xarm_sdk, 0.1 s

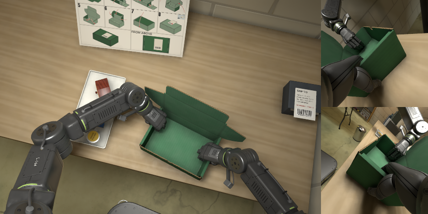R 443 -120 848, 0 -4 -100, 12 99 -4, 14, tips 13 27 104, 18 53 105, 4 54 105, -10 52 102, -24 53 92. L 491 99 837, 1 0 -100, 21 98 0, 3, tips 13 -28 104, 17 -44 105, 2 -43 104, -11 -42 102, -24 -41 92. Base. Camera 194 -38 2043, 30 12 -95, 37 -93 0
right.set_servo_cartesian([443.1, -120.3, 848.2, -177.7, 0.0, 173.4])
right.set_gripper_position(144)
right.move_thumb(13.1, 26.9, 103.9)
right.move_index(17.9, 52.6, 104.7)
right.move_middle(3.5, 53.9, 104.6)
right.move_ring(-10.4, 52.2, 102.3)
right.move_little(-23.7, 52.9, 91.7)
left.set_servo_cartesian([490.6, 98.7, 837.3, -179.9, 0.7, 167.7])
left.set_gripper_position(33)
left.move_thumb(13.4, -27.6, 103.7)
left.move_index(17.4, -43.8, 104.8)
left.move_middle(2.3, -42.9, 104.4)
left.move_ring(-10.6, -41.9, 102.2)
left.move_little(-23.7, -40.6, 92.0)
base.move(0.0, 0.0, 0.0)

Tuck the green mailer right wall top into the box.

right.set_servo_cartesian([443.6, -120.4, 848.0, -177.7, -0.2, 173.4])
right.set_gripper_position(6)
right.move_thumb(15.1, 49.9, 94.0)
right.move_index(16.9, 41.7, 100.7)
right.move_middle(3.5, 48.9, 102.6)
right.move_ring(-10.4, 48.2, 101.3)
right.move_little(-22.7, 51.9, 91.7)
left.set_servo_cartesian([490.2, 97.8, 834.5, -179.9, 0.6, 168.0])
left.set_gripper_position(0)
left.move_thumb(15.8, -59.9, 87.6)
left.move_index(16.6, -27.0, 96.7)
left.move_middle(3.9, -34.9, 99.6)
left.move_ring(-9.7, -37.5, 100.1)
left.move_little(-24.0, -40.2, 91.6)
base.move(-0.2, 0.0, 0.0)
